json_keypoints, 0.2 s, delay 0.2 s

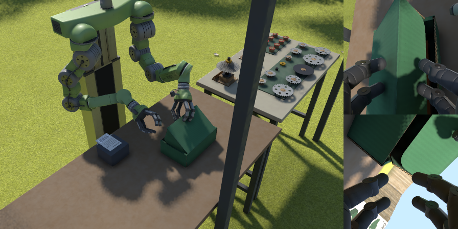R 470 -145 917, 96 -11 -24, 26 60 75, 29, tips 18 -23 147, 18 22 146, -18 23 147, -18 -23 147. L 551 -25 939, 40 -53 -75, -88 -1 -47, 40, tips 19 30 145, 18 -26 145, -18 -29 145, -18 30 145. Base. Camera 1311 -1050 2002, -49 60 -63, 77 64 1
{"right": {"points": [354.0, -131.5, 946.1, 463.4, -159.6, 898.5, 476.1, -129.8, 935.7], "thumb": [18.2, -22.9, 146.6], "index": [18.4, 22.5, 146.3], "middle": [-18.4, 22.9, 146.8], "ring": [-18.4, -22.7, 146.9]}, "left": {"points": [503.1, 37.7, 1029.1, 524.8, -25.6, 925.0, 578.1, -25.0, 953.3], "thumb": [18.6, 30.0, 145.2], "index": [18.4, -26.3, 145.4], "middle": [-18.4, -29.0, 145.3], "ring": [-18.4, 30.4, 145.3]}, "base": [0.0, 0.0, 0.000]}

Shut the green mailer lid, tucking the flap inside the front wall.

{"right": {"points": [349.6, -142.5, 968.8, 450.5, -152.2, 900.4, 469.0, -144.3, 942.4], "thumb": [18.2, -20.9, 146.6], "index": [18.4, 21.1, 146.3], "middle": [-18.4, 21.6, 147.0], "ring": [-18.4, -21.7, 146.9]}, "left": {"points": [466.9, 37.5, 976.9, 513.9, -25.7, 881.5, 558.5, -25.1, 922.1], "thumb": [18.6, 29.9, 145.2], "index": [18.4, -25.8, 144.8], "middle": [-18.4, -27.9, 145.2], "ring": [-18.4, 27.8, 145.2]}}
